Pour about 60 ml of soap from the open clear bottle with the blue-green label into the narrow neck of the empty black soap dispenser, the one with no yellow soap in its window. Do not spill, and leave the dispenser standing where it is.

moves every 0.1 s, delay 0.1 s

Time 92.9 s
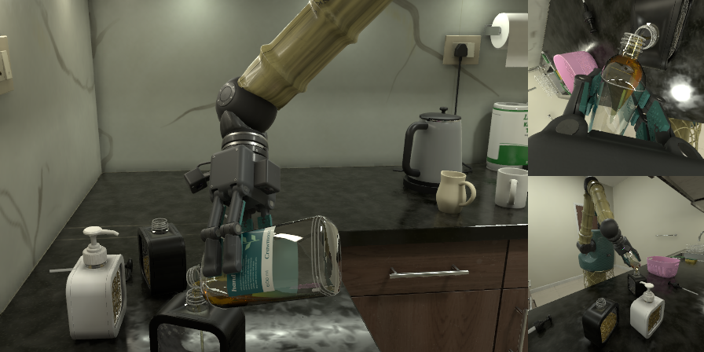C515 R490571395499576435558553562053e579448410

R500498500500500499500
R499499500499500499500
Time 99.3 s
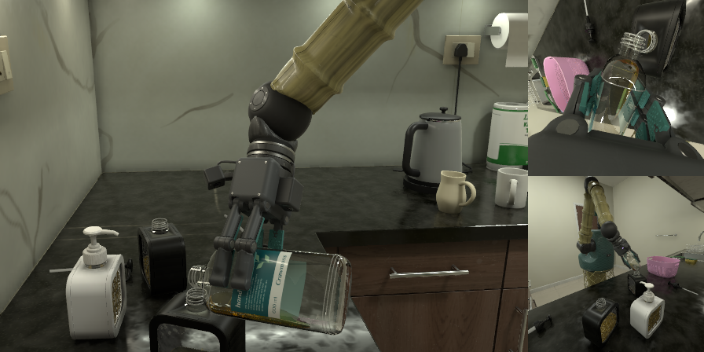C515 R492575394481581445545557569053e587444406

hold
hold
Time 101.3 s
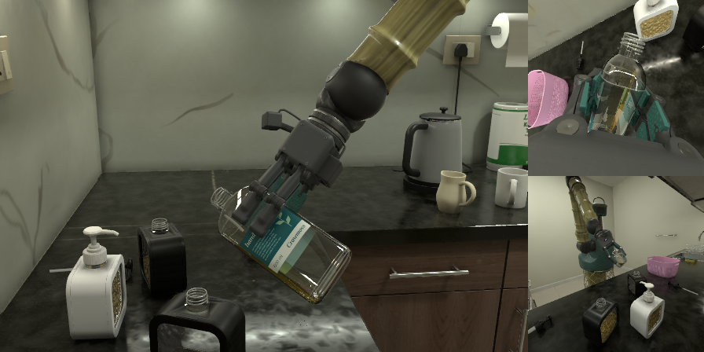C515 R495565418440574470523552582053e612434431

R491504520507502510500e490501479
R486504521508502511500
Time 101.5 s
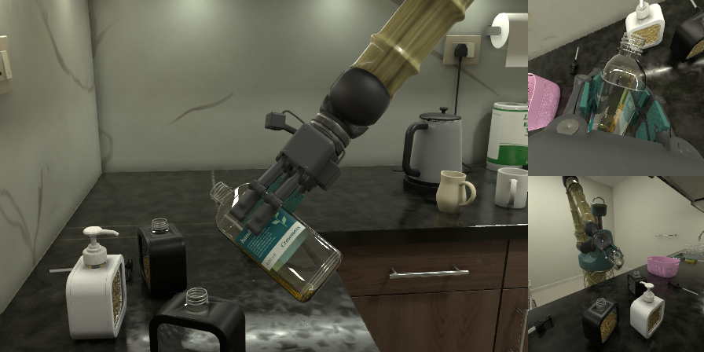C515 R494566423435571474520550584053e612434436

R481504523509503513500
R475506522510503515500
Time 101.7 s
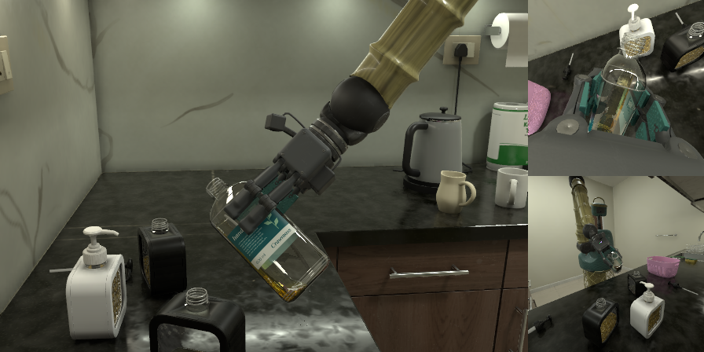C515 R492567427430568477518547586053e608435427

R471507520511503516500
R468507516511502516500
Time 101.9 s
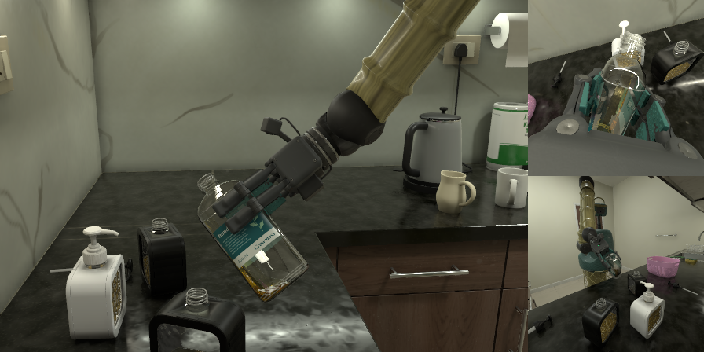C515 R487568432423562483515543589053e599438411

R467508513511502516500
R468509510511503515500e454538454
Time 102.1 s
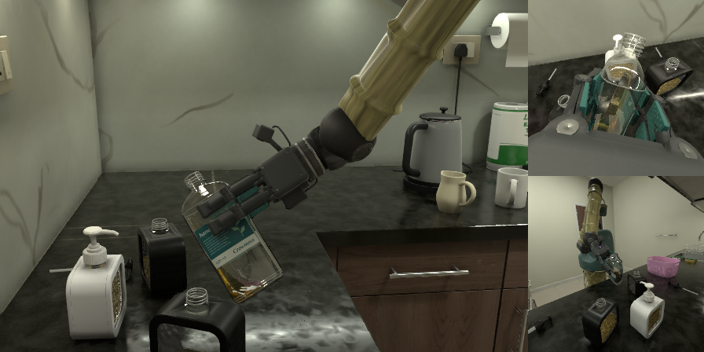C515 R478570436415551490511536593053e589444399

R469510505511503515500e460533472
R471509502511502515500e464530487
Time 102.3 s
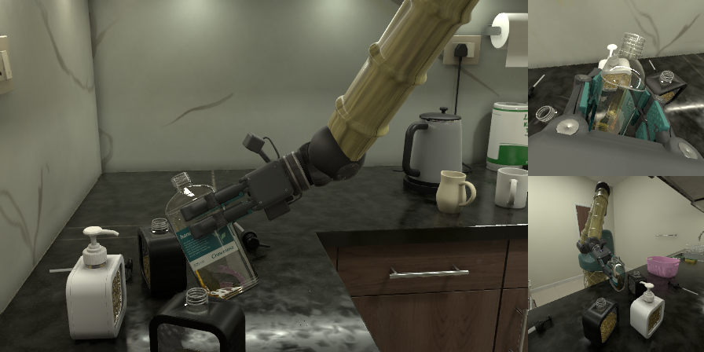C515 R471572438410543496509529595053e579452389

R474511502511502515500e466529492
R477512500511502515500e468530494
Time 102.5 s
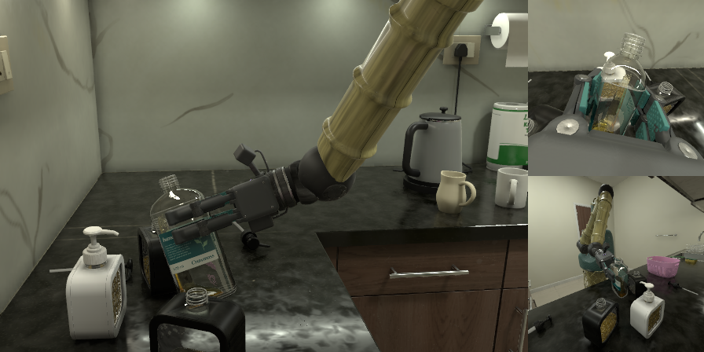C515 R467574439407535499508524597053e571458386

R481511498511502515500e469533489
R487510498510502514500e471535483
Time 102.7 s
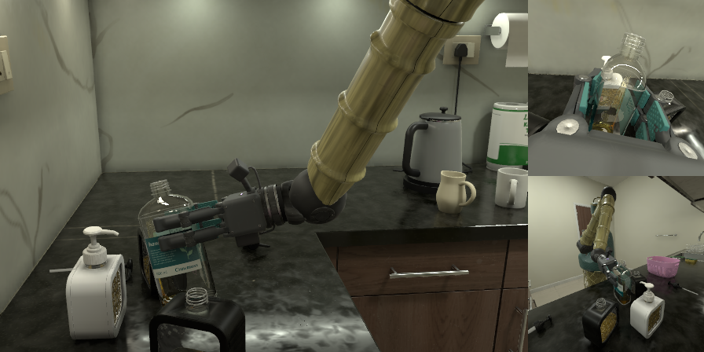C515 R461577439403522504507515599053e565464385

R491510498509502512500e475533482
R494509497507501510500
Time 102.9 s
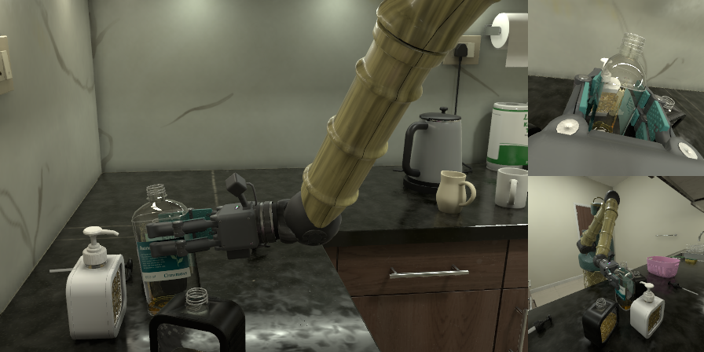C515 R458579439401513507508508599053e559471382

R497507498506501508500
R499506499505501506500
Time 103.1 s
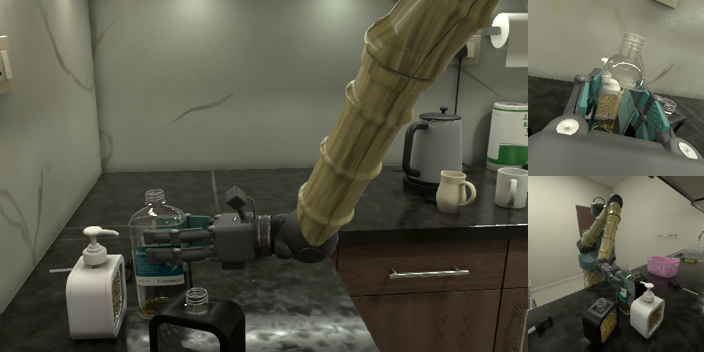C515 R457581439401507508508505600053e554477379

R499505499503501504500
R499504499501500503500
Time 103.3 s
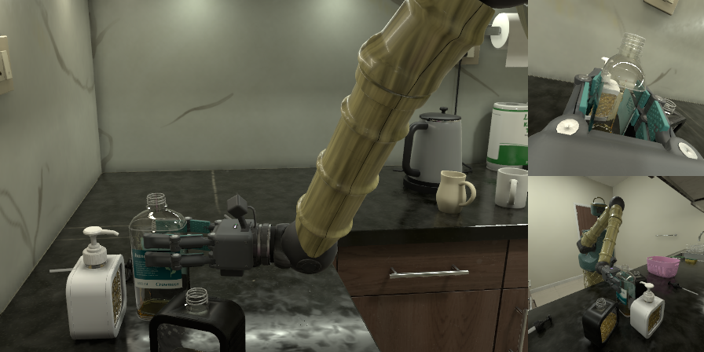C515 R457583439400502509509501600053e552481377

R500504499
R501504500
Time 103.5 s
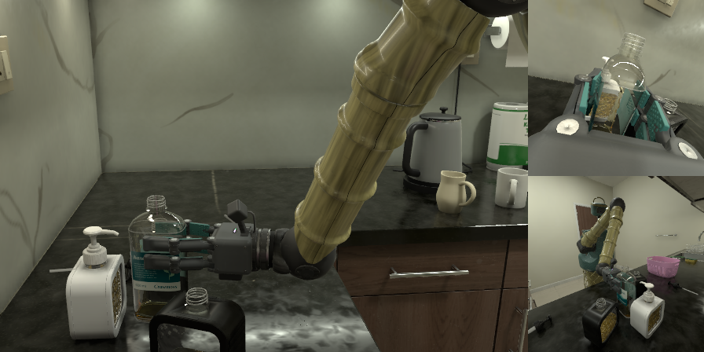C515 R457583438400500509509500600053e550483376

hold
hold
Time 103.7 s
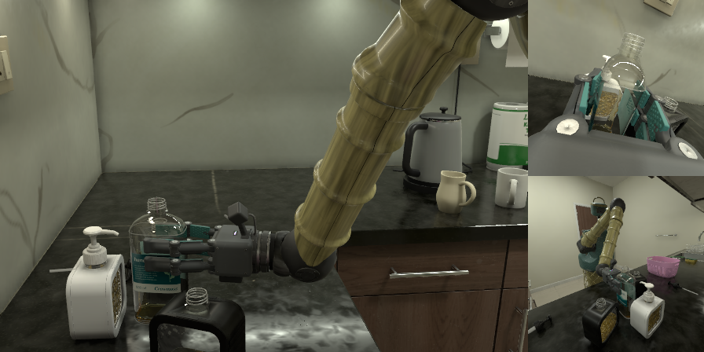C515 R457584438400500509509500600053e550484376

hold
hold
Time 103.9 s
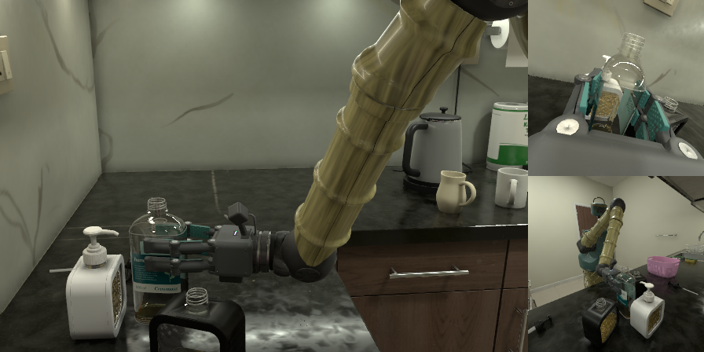C515 R457584438400500509509500600053e550484376

hold
hold
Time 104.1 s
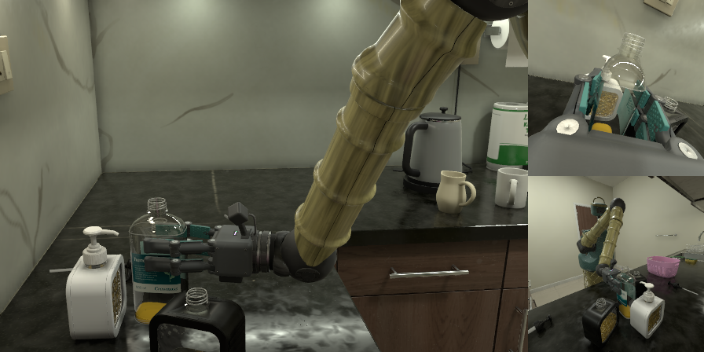C515 R457584438400500509509500600053e550484376

hold
hold
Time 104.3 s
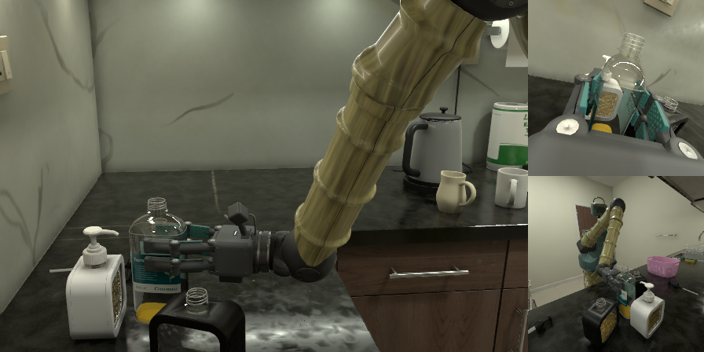C515 R457584438400500509509500600053e550484376

hold
hold
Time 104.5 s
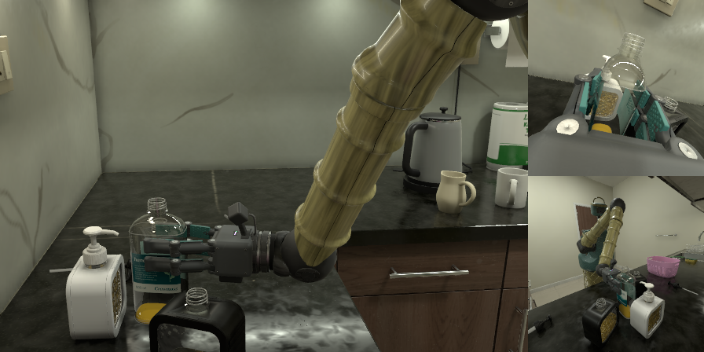C515 R457584438400500509509500600053e550484376

R500500500501500500533
hold
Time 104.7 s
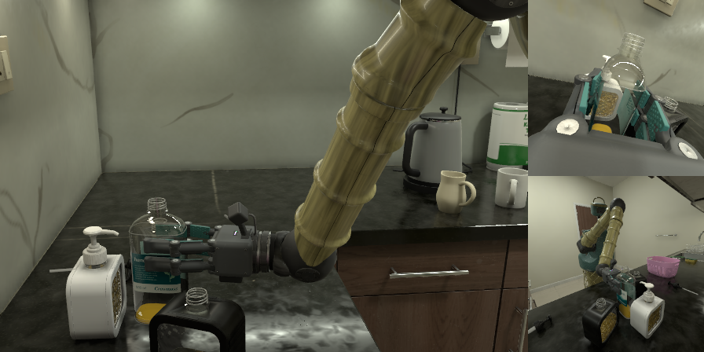C515 R457584438400500509509500600053e550484376

hold
hold
